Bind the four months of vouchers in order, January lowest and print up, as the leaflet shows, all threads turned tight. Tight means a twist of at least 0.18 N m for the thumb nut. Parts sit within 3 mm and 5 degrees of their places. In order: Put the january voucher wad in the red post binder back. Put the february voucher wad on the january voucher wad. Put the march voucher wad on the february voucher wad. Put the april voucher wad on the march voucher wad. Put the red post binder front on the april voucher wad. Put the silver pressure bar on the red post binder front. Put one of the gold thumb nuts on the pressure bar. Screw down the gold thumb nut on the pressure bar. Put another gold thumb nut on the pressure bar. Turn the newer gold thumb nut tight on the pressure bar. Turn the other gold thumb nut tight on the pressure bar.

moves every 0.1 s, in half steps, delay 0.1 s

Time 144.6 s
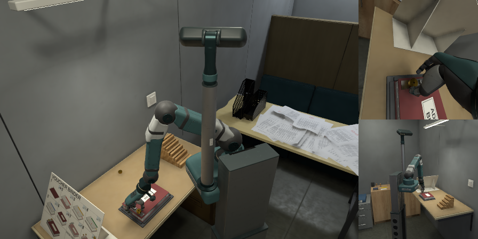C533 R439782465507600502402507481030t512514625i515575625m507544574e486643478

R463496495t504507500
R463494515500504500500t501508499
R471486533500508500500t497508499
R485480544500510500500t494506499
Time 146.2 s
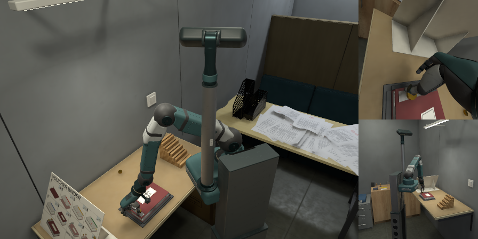C533 R432781465507600501402507483027t525517625i515575625m507544574e486643479

R510496542500508500500t490503500
R534512526500504500500t496499500
R541514499500498500500t498498500
R534508478500494500500
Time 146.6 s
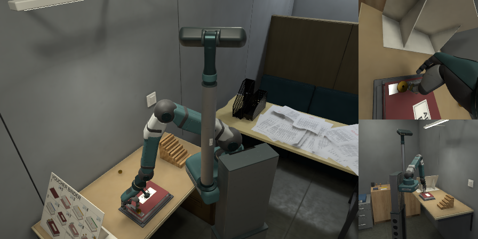C533 R435781472507600501401507487022t515522624i515575625m507544574e486642482

R521506464500490500500t502496501
R508500459500490500500t505498501
R503488462500492500500t508500501
R504478474t505503500
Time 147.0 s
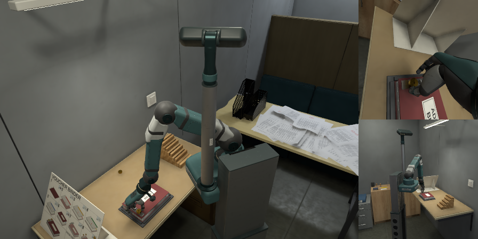C533 R439781465507600502402507481029t514515625i515575625m507544574e487642478

R511484515500504500500t502503500
R516494550500512500500t499502500
R512500545
R502500519500504500500
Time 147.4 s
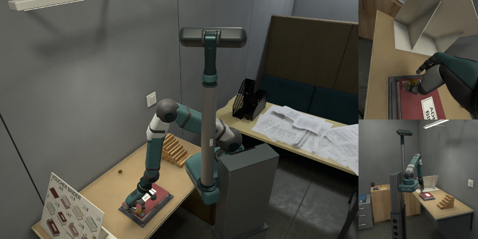C533 R441779469507600501401507485025t516519625i515575625m507544574e488639481

hold
hold
R501500502
hold
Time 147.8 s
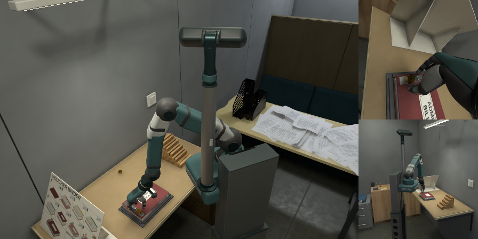C533 R441779470507600501401507485025t516519625i515575625m507544574e488639481

R497490508500502500500
R491472519500504500500
R477472547501512502500t500504499i501497499
R458488582499520503500t500509498i501492499m500500499
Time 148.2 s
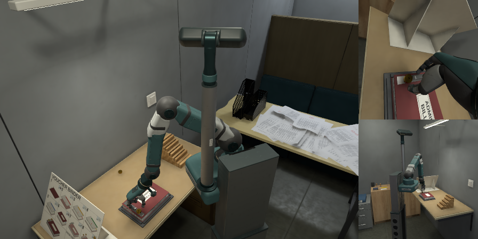C533 R440775473507600501401507488024t516520625i515574625m507544574e490637484

R443504611499526503500t499504499i500497500m500500501
R435510623501528502500t500507499i500493499m500500498
R434510631502528504500t500496501i500503501m500500501
R434510632502526504500
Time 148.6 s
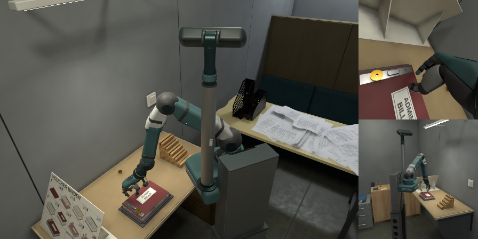C533 R428776495506600499400506506013t515527623i516568625m507544573e486641497

R435512634502526504500
R435514634502524504500
R436516632502522505500
R436520632502520505500
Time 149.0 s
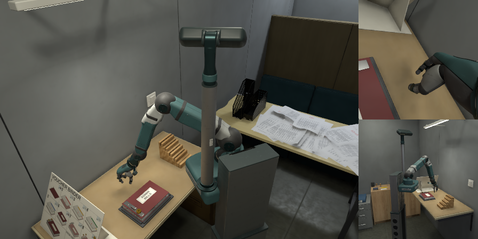C533 R415779522503600499403504524021t515522624i516572626m507543574e483650511

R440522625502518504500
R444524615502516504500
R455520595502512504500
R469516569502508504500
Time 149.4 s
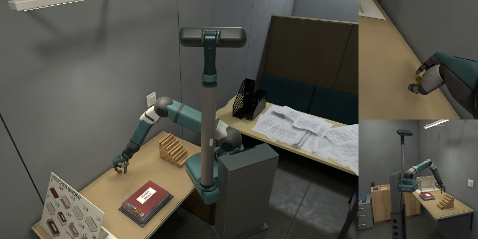C533 R403784547501600499407502536021t515522624i516572626m507544574e481663521

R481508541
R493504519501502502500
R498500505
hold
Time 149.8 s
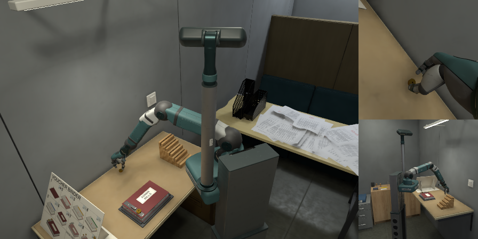C533 R400785554501600500408501539021t515522624i516572626m507544574e481667524

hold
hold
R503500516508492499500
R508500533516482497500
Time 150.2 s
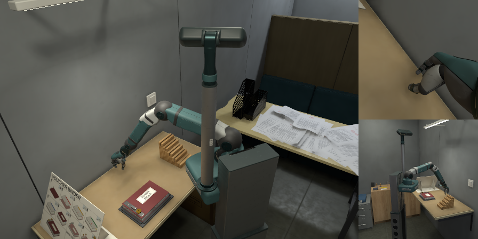C533 R400785554500600500408500539021t515522624i516572626m507544574e481667524

R511500548524476494500
R513500553525472493500
R512500545524476494500
R509500535518482496500
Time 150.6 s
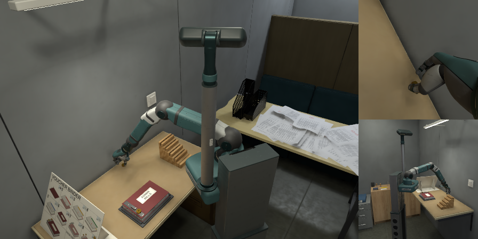C533 R402785565503598517402499522021t515522624i516572626m507544574e483668528

R505500520
hold
R501500502500500500500
hold
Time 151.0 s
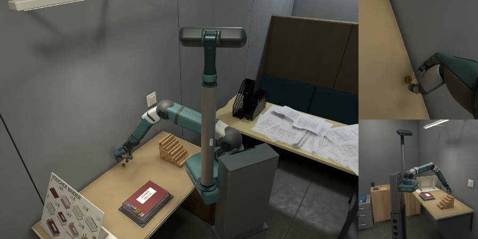C533 R403785568504597523401500516021t515522624i516572626m507544574e483668529

R501502502
R497514503
R494526505
R494530505
R497528503
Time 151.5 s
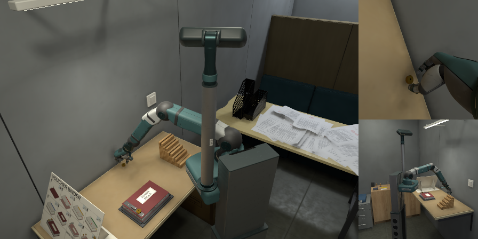C533 R402789569504597523401500516021t515522624i516572626m507544574e482673529

R501524502500500500500
R502522499
R500512500
hold
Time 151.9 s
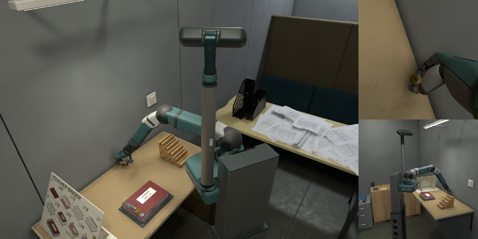C533 R402794569504597523401500516021t515522624i516572626m507544574e481676529

Rt500506500i500495500
hold
Rt500506500i500494500
Rt500505500i500493500
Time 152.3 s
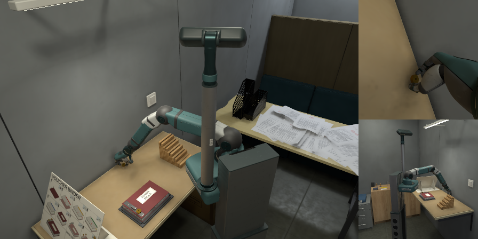C533 R402794569504597523401500516015t515527625i515569626m507544574e481676529

Rt500504500i500493500
Rt499500500i500496499
R503504501t500506498i501491497m500500499
Rt501512496i502486495m500500497
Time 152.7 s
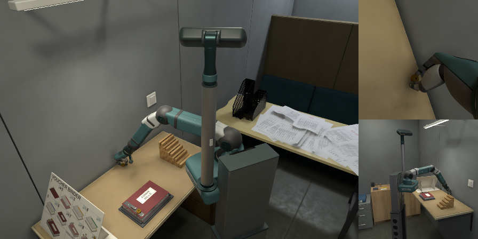C533 R402794569503597523401500516012t515528625i515566626m507544574e481676529

Rt502517495i503484495
Ri502486496m500500497
R500502500m500500497
Rm500500497
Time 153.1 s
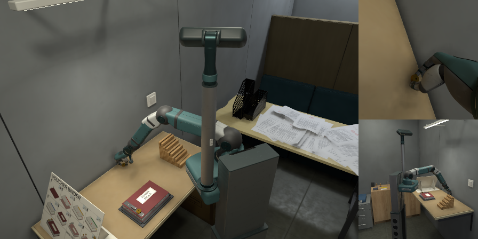C533 R402794569504597523401500516010t515529624i515564625m507544571e481676529

Rm500500497
R502498499
R502480495m500500497
R505458482500498500500t502514496i502488496m500500497
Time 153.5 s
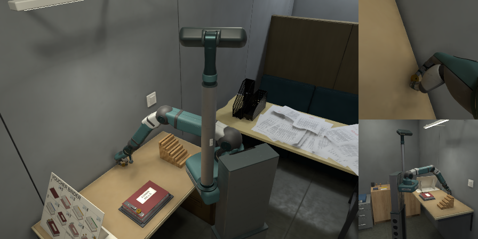C533 R402794569504597523401500516009t515529624i515564625m507544567e482675529

R515448451500492500500t501509498i501493498m500500497
R524452417500488500500t501507498i501494498m500501498
R531458394500486500500t502508498m500501498
R534460386499484498500t502509498i502491498
